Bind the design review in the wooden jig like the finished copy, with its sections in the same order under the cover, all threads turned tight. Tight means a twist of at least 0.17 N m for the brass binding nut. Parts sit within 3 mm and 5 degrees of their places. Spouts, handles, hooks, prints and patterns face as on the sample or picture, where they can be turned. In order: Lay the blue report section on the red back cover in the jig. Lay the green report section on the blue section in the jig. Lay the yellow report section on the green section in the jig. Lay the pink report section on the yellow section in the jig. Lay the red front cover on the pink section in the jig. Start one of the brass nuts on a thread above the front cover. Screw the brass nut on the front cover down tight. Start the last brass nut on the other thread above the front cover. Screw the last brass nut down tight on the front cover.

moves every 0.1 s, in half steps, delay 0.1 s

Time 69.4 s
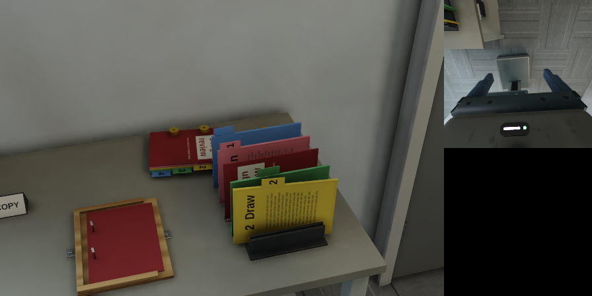C536 R624647448500600501595500532110e630548370

hold
B500500503
B501500510
B502500521
B504500533
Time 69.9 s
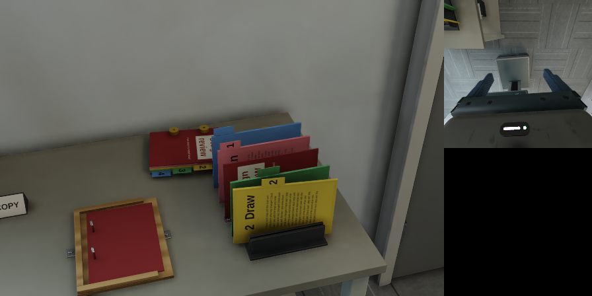C536 R623647448500600501594500533110e630548370

R498500500 B505500544
B506500553
B506500561
B507500567
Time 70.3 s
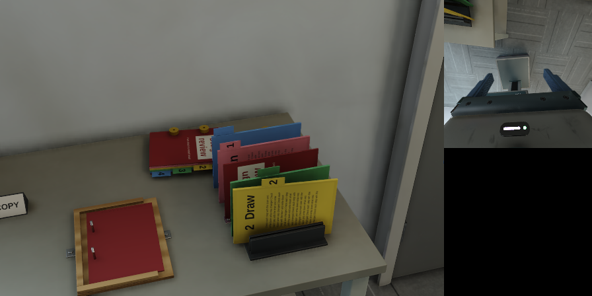C536 R609647448500600500589500545110e626548370

B508501573
R498500500 B508501579
B509501583
B509501585
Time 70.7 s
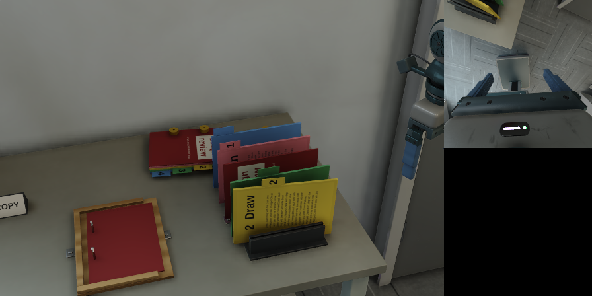C536 R586647442500600500578500563110e620548371

B509501585
B509501585
B509501583
B509501579
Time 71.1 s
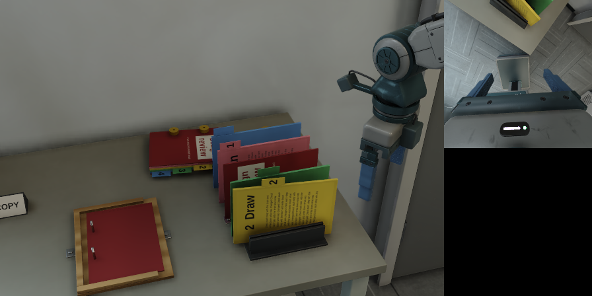C536 R563647431500600500560500580110e613548370

B508501574
B507501568
B506501561
B505501552
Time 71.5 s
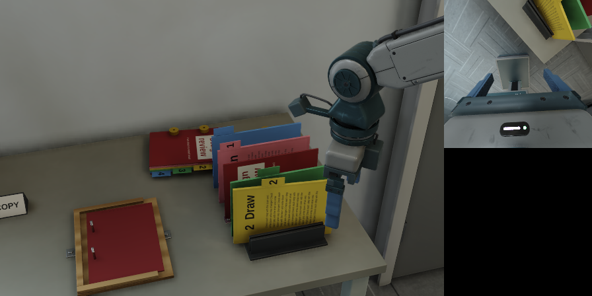C536 R545647417500600500542500591110e607548367

R501500502 B504501542
B504500532
B503500522
B501500512
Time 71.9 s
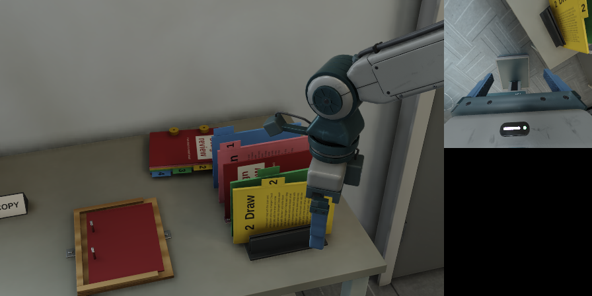C536 R537647408499600500532500595110e603548365

B505500508
B516501515
B533501530
B547502543
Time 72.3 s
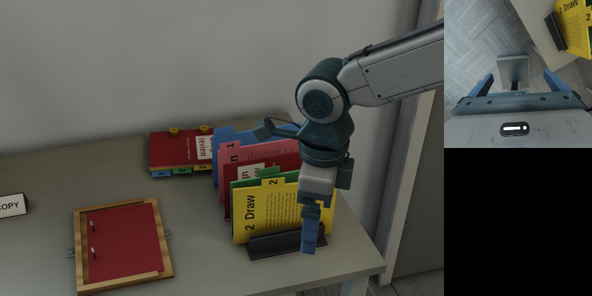C536 R531647405499600500528500596110e600548365

B556503549
B558503553
B553502547
B543502538
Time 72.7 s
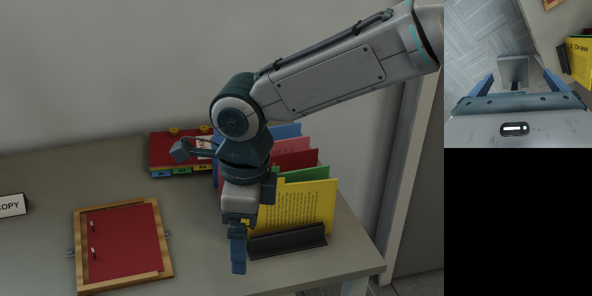C536 R502647396499600500514500599110e578548366

B528501525
B512500511
R504498501
hold
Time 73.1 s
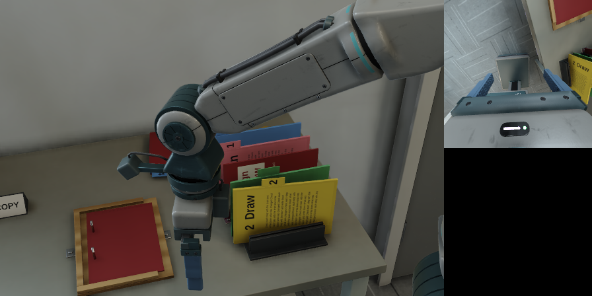C536 R490647391500600500508500600110e565548366

hold
hold
hold
R501500502500502500460 B500500500
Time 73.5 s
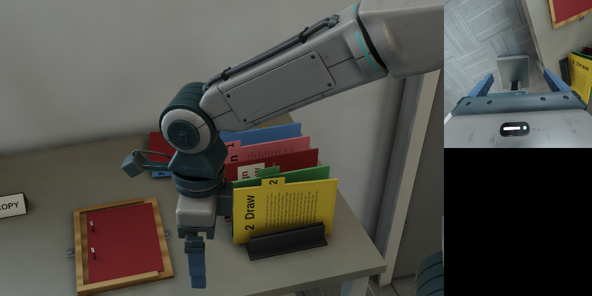C536 R491647391499600500508500600110e565548366

R502498511502510499460
R505496524505520497460
R508494545507536498460
R511494564509550496460
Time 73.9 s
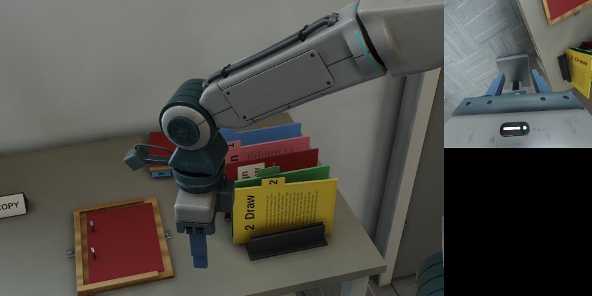C536 R491647395501600502518498598043e565548366

R512496587512568493500
R511496608516580492500
R508500619518586492500
R509504626518588492500
